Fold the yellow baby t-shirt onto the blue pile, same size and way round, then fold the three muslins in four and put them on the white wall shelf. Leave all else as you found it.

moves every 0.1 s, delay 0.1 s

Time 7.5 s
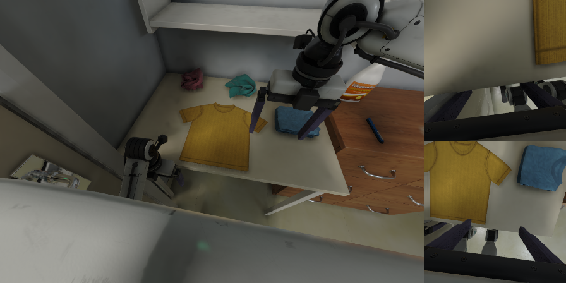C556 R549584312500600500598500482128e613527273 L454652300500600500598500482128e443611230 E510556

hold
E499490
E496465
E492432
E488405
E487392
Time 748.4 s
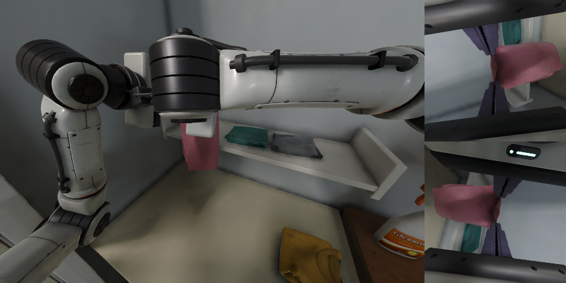C530 R503527349509532594510406531002e572509287 L481527356531532590490595470003e433575295 E503529

hold
hold
hold
hold
hold
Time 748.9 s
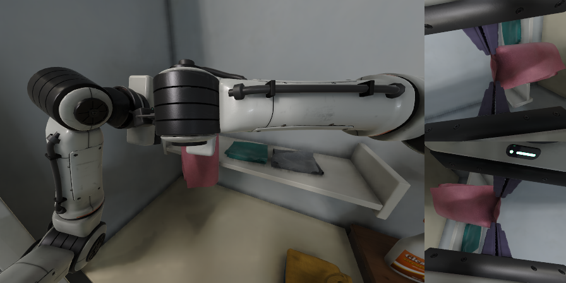C524 R503529348508532594510406531002e572511287 L481529356531532590490595470003e433577295 E503524

hold
hold
hold
hold
hold
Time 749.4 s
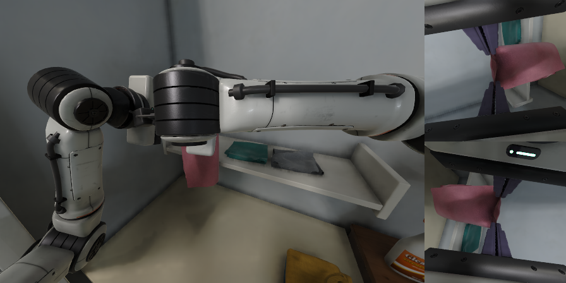C524 R503529348508532594510406531002e572511287 L481529356531532590490595470003e433577295 E503524

hold
hold
hold
hold
hold
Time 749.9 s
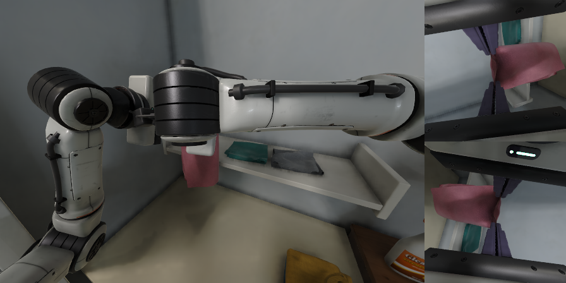C524 R503529348508532594510406531002e572511287 L481529356531532590490595470003e433577295 E503524

hold
R496494502 L496495502
R493489504 L493489504
R491487504501501500500 L491487505501500500500
R491487505 L492487506
R492487505502500500500 L492487507501501500500
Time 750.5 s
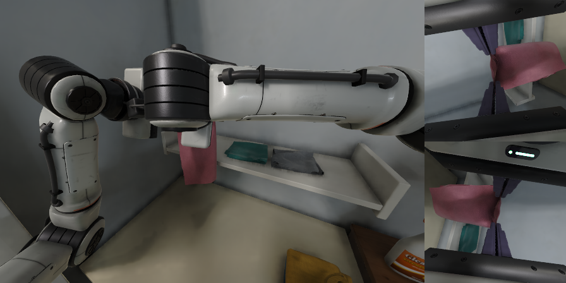C524 R500526350509532594511405531002e569509287 L479525357531532590490595470003e432575296 E503524

R493487505 L493488507
R494487508 L494488509501500501500
R495487512501500501500 L496487513501499501500
R499488517 L500488518
R503490521 L503491522500499500500
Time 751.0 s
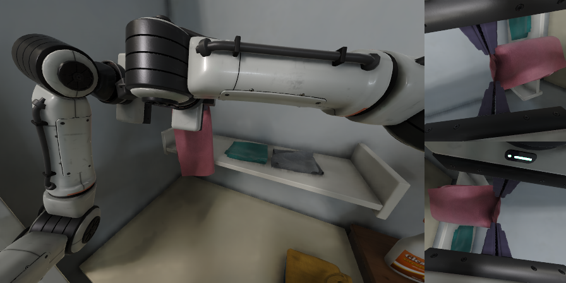C524 R496518354509530595511405529002e565508286 L475518362531531590488595471003e430569298 E503524

R506494523 L506494523
R508498523 L508497522
R509499522 L509499522
R509499523 L509500523
R509500523e505502501 L509500522e510496502
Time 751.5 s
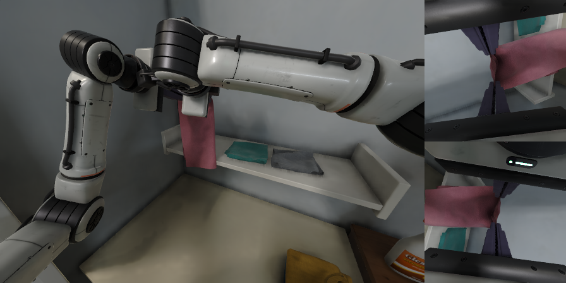C524 R500515366509530595512405529002e566509287 L478515375530531590489595471003e433564300 E503524

R509501522 L509500522e511496502
R509500520 L509500520
R508500519 L508500519
R507500518500500501500 L507499518500499501500
R507500516 L507500516
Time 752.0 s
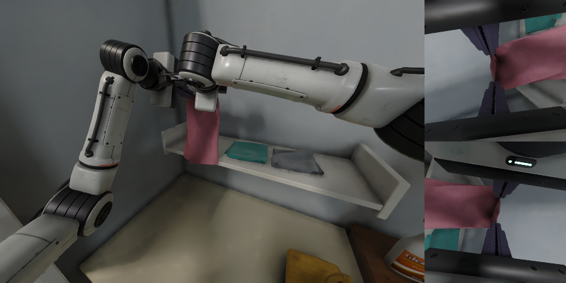C524 R505515378509530595512405529002e567511288 L483515387530531590489595471003e438560301 E503524

R506500515499499500500 L507500514
R506500514 L505500514
R505500513 L505500514
R505500512 L505500512500500500500
L503500506
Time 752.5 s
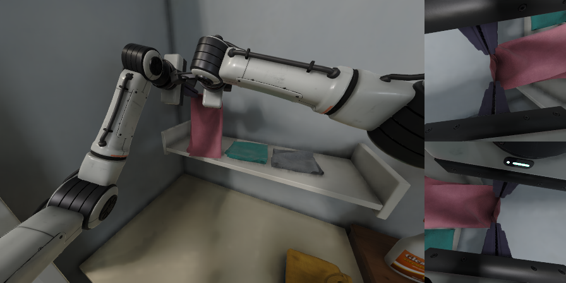C524 R508516387508531595512405530002e567514289 L487516396529532590488595470003e441556302 E503524

hold
R500499500
hold
hold
hold
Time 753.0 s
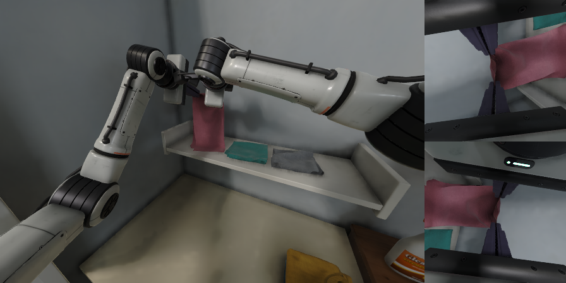C524 R509515389508531595512405530002e567514289 L488515397529532590488595470003e442555302 E503524

hold
L499499500
hold
hold
hold
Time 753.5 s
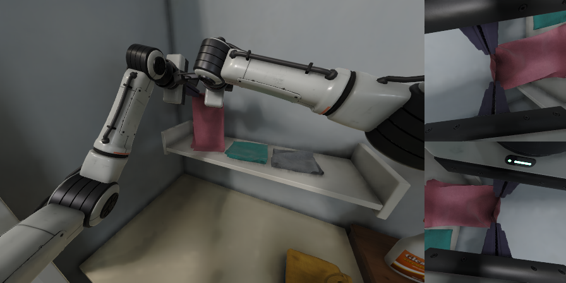C524 R509515389508531595512405530002e567514289 L487515397529532590488595470003e442555302 E503524

hold
hold
hold
R497500501499501500500 L498498501499501500500
R494500502 L495496502
R492500502500501500500 L494495503
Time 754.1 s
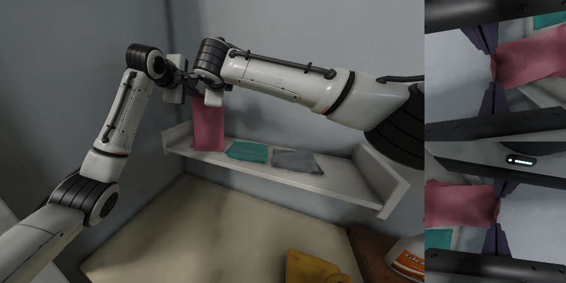C524 R509515389509531594512405530002e565514289 L487515397529533590488594470003e442554302 E503524

R494500502 L494496503500501499500
R494501503500501500500 L495496502
R494501503 L495496502500501500500
hold
L499499501
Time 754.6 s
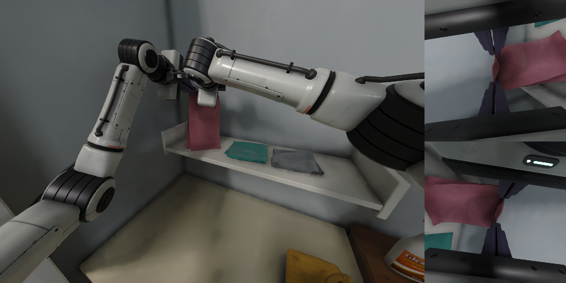C524 R505516390511532594512406531002e560514289 L484513399531533589488594469003e440552302 E503524

hold
hold
hold
hold
hold
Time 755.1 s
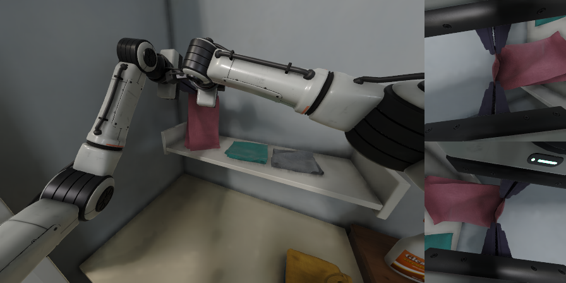C524 R505516390511532594512406530002e560514289 L484512399531533589488594469003e440552302 E503524

hold
R499493498500499501500 L500495497500499500500
R498486495500498501500 L499489494501498501500
R499483492500498501500 L498487491501497501500
R498484491501497501500 L497489491500497501500
R496487490501497501500e508491495 L496490490500497501500
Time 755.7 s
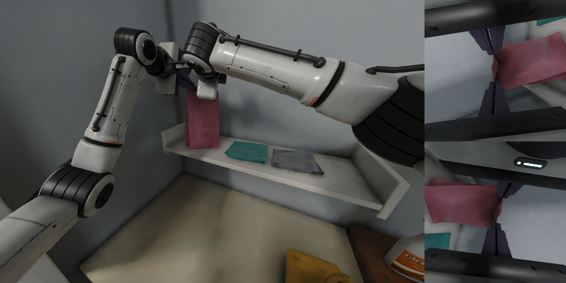C524 R504510388508532595513406531002e561512288 L483508396528533590488595470003e440550302 E503524

R496489488500497501500 L496491488501497501500
R496492485500498500500 L495494485
R495495482 L495498482500499500500
R494496479 L494499479
R493497477 L492498477
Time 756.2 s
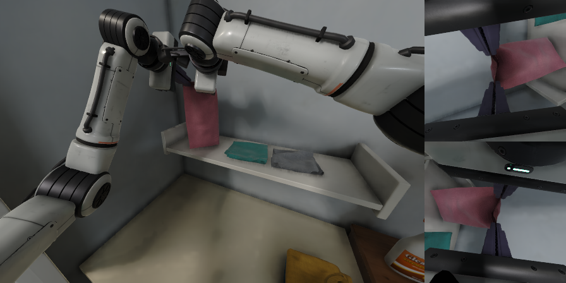C524 R501505379504531595512405530002e564508286 L481505388524532592488595470003e439549302 E503524

R492498475 L492499475
R492498475 L492500475
R492498477 L491500477e496506499
R491500479 L492500480
R491503481 L493503482
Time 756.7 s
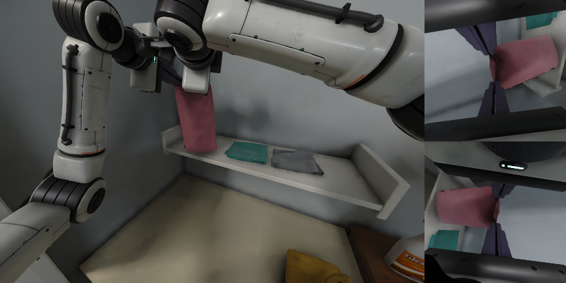C524 R497504366504531595512405530002e565506285 L476505374524532592488595471003e435553302 E503524

R492506484499500501500 L492506484499500501500
R493508486 L493508486
R494509487499500500500 L494509487498500500500
R494509488 L494510489
R494509490e497498498 L495509490
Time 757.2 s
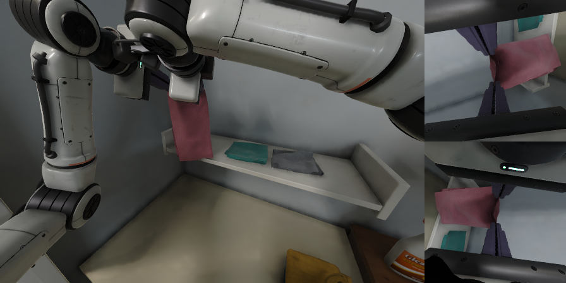C524 R493508357503532595513406531002e563505284 L472508366524533591488594469003e432557301 E503524

R496506494499500500500 L497506494
hold
hold
hold
hold
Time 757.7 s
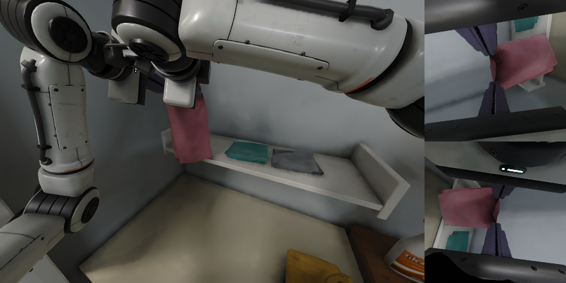C524 R492510355503533594513406532002e563504284 L471510364524534591488594469003e431559300 E503524

hold
hold
hold
hold
hold
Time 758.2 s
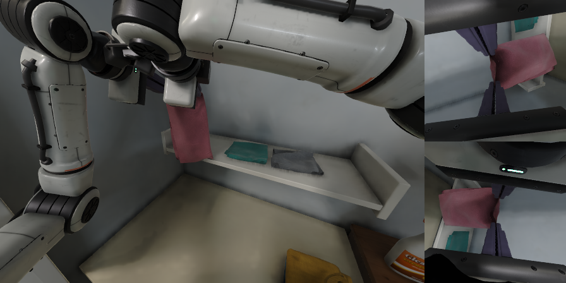C524 R492510355503533594513406532002e563504284 L471510364524534591487594469003e431559300 E503524

hold
hold
hold
hold
R498500494 L500499498500502501500
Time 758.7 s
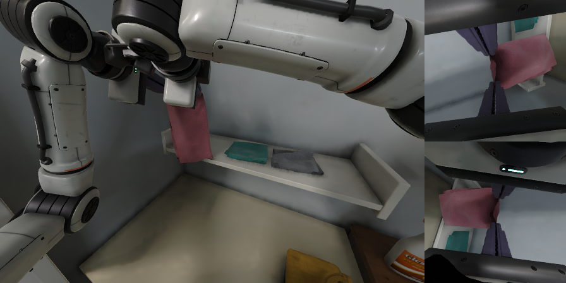C524 R492510355503533594513406532002e563504284 L471510364524534591487594469003e431559300 E503524

R496500488500501501500 L499499496499503501500
R495499485500502501500 L499499495499504500500
R495500486500502501500 L499500495499504500500
R496501490500502501500 L500501497499504501500
R498503495500502501500 L500503499499503501500e493500499
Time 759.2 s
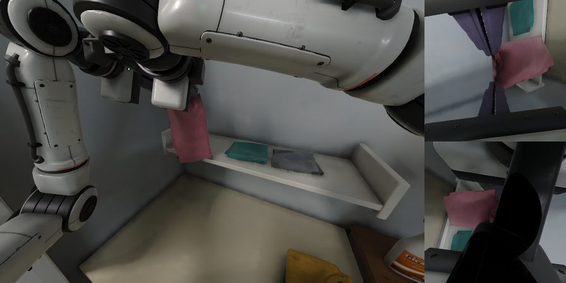C524 R490510349505533594515406532002e560503283 L471510361529535589484593468003e430558300 E503524

R500507499 L500508500500502500500e488503497
R500512502 L499512501e489509496
R500514503 L500514502
R501514503 L500514503
R501509502 L500508502
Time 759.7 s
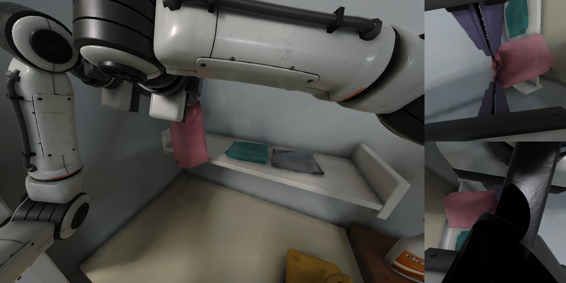C524 R489515349506533594516406531002e559504284 L470515362531536588483593468003e426562299 E503524

hold
hold
hold
hold
hold
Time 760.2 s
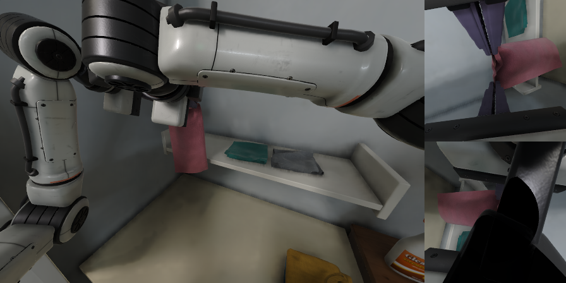C524 R490517349506533594516406532002e560506285 L470517362531535588483593468003e425564298 E503524

hold
hold
hold
hold
hold
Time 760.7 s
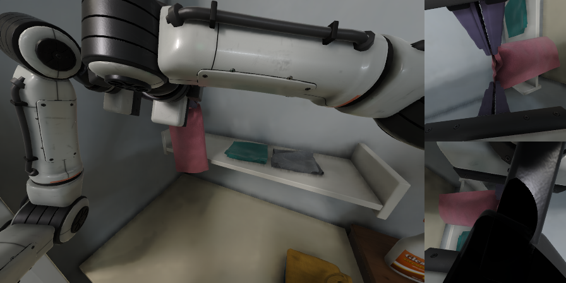C524 R490517349506533594516407532002e560506285 L470517362531536588483593468003e425564298 E503524

hold
hold
L500501500
hold
L500500500
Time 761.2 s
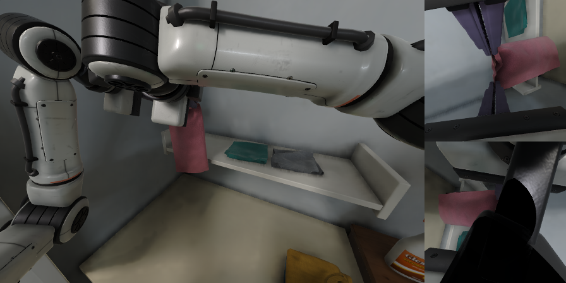C524 R490517349506533594516407532002e560506285 L470517362532536588483593468003e425564298 E503524

hold
hold
hold
hold
hold
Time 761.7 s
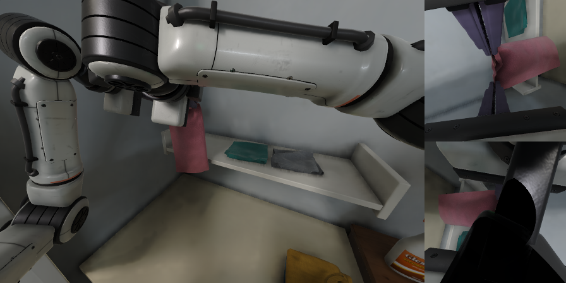C524 R490517349506533594516407532002e560506285 L470517362531536588483593468003e425564298 E503524

hold
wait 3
R502502505 L502502504500499500500
R504504509500499500500 L504505508500498500500
R506505511 L505506510500498500500
R506505511 L505505510501498500500
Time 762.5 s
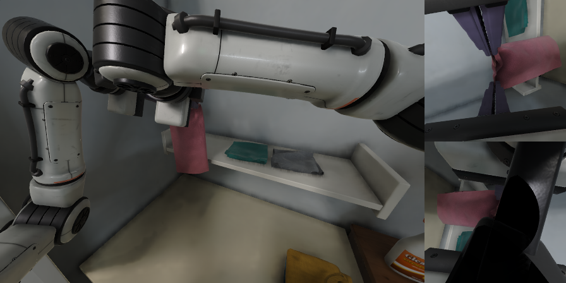C524 R491518351506533594516407532002e561506285 L471518364530536588484593468003e426564298 E503524

R505505511501499500500 L504505510501498500500
R505505512 L504505511501498500500
R506505513500499499500 L506505512
R507504514 L506505513501499500500
R508504516 L507505514
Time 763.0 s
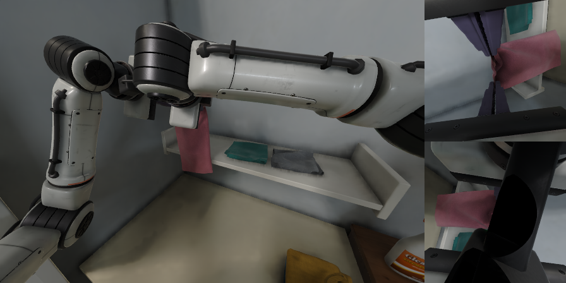C524 R494521358505532594515406531002e565509287 L474521370527535590485594468003e428566298 E503524

R508504517 L508504515
R508505518500501500500e504502501 L508504516
R509505518 L508504517
R509503518 L508504518
R509504519 L508503518
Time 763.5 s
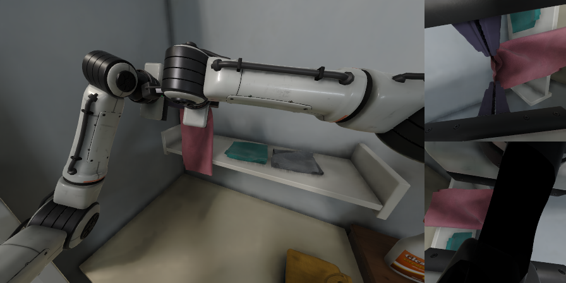C524 R498523367505533594515406532002e567512288 L478523378527534590485594469003e430566299 E503524

R510503520500501500500 L509502518
R509502519 L509502518
R509501518 L509502518500500500500
R509501518500500500500 L509502517499500500500
R509501518499500500500 L508501517
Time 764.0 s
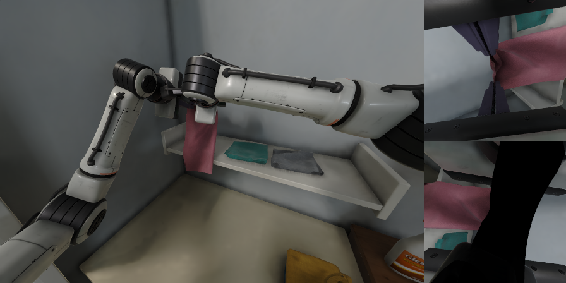C524 R504525378506533594515406532002e569515289 L483525389527535590485594468003e435564300 E503524

R508501517 L508500516
R508501515 L508501515500501500500
R508501515500501501500 L507501515499501500500
R508501514499501501500 L507501514
R506501513499500500500 L507500513
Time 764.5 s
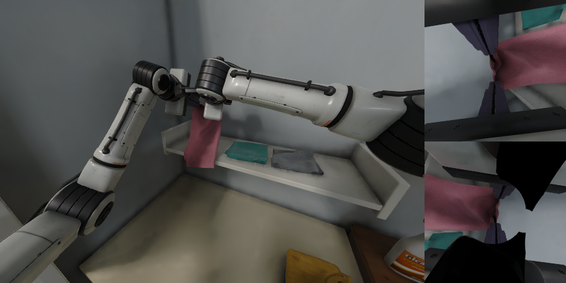C524 R508525387507534594515407533002e569517290 L487526397527536589485593467003e439559301 E503524

R506500512 L506500512500500500500
R505500511500500500500 L506500511
R506500511 L506500510
R505500510 L505500510499500500500
R503500506 L503500506
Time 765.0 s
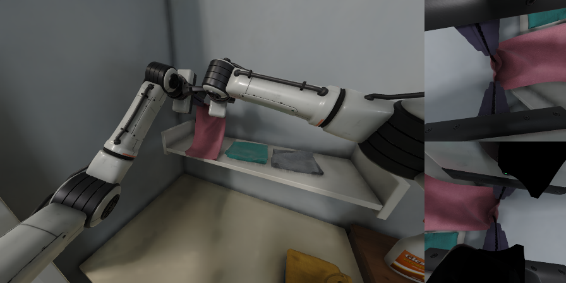C524 R512526395507535593516407534002e568519291 L491526405528537589484593466003e443555302 E503524

hold
hold
hold
R501500500
Re500495498
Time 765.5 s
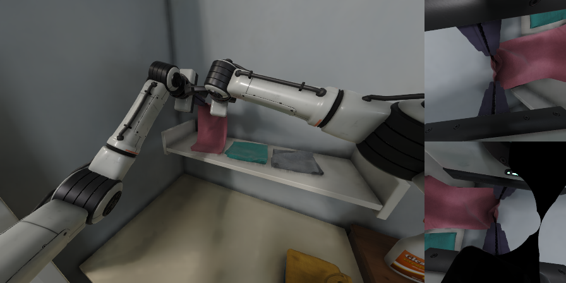C524 R512526396507535593516407534002e568519291 L492526406528538588484593466003e444553302 E503524

hold
hold
hold
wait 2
R502502503499500500500 L501502502
R503504506 L502504505500499501500
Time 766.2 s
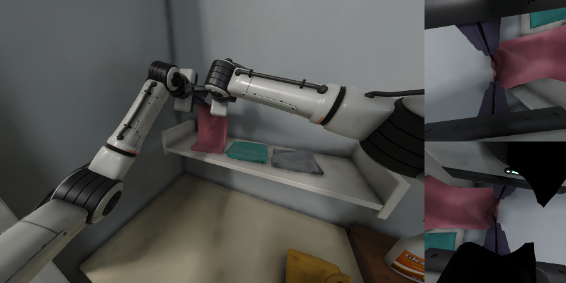C524 R513525396507535593516407534002e568518291 L492526406528538588484593466003e444553302 E503524

R504506508499499501500 L503506507
R504507508499498501500 L503506506500499500500
R505509508 L502508506499498500500
R504511508499498501500 L503510506499498501500
R503513508498498501500 L503512506499499501500
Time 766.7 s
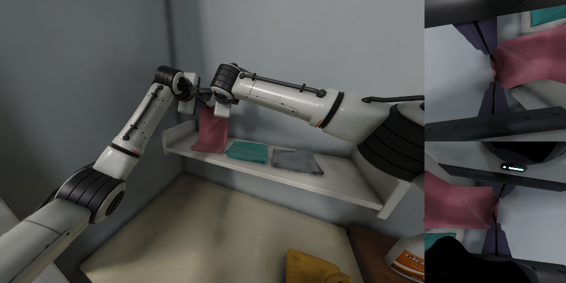C524 R515529400505537593516408536002e568520292 L493529410525539589484592464003e446552302 E503524

R503513507498499501500 L502514506498499501500
R501515505498499501500 L500514504498498501500
R501514503 L500513501498499500500
R501512501499499500500 L501514500498499500500
R500512501499499500500 L500513500
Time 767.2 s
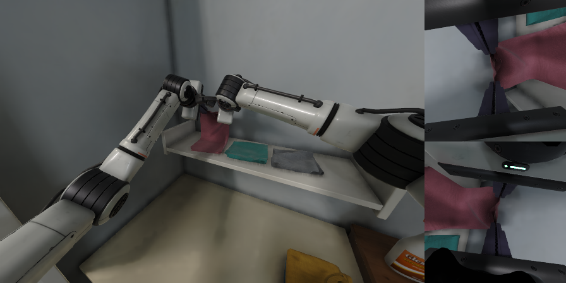C524 R516536403502540592517410539002e570524293 L494535412522541588484591461003e448553302 E503524

R500511501499499501500 L500511500499499501500
R500509500 L499509500
R500505499499499500500
hold
R500500500500500500500
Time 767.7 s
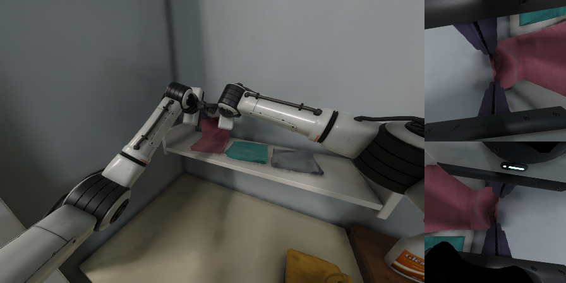C524 R516542404500542591516410541002e571527293 L494542412521543588484590459003e448556301 E503524

L500500500
hold
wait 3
R499502497 L499502496
R498504494 L498504492500499500500
R497505492 L497505491499499500500
